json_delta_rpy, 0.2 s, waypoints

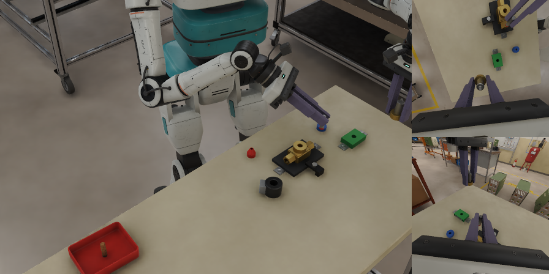R 534 75 122, 58 61 -54, 73 -69 0, 10. L 605 246 143, 0 0 -100, -97 -22 0, 33. Base. Camera 1388 -600 1004, -69 28 -67, 38 93 0

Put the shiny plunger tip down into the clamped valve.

{"right": {"position": {"x": 1.1, "y": -42.8, "z": -3.7}, "rotation": {"roll": 0.0, "pitch": 0.0, "yaw": -3.5}, "grip": 0.00}, "left": {"position": {"x": -0.1, "y": -0.3, "z": 0.5}, "rotation": {"roll": 0.1, "pitch": 0.0, "yaw": 0.0}, "grip": 0.17}, "base": {"forward": -0.1, "left": 0.0, "turn_left": 0.0}}
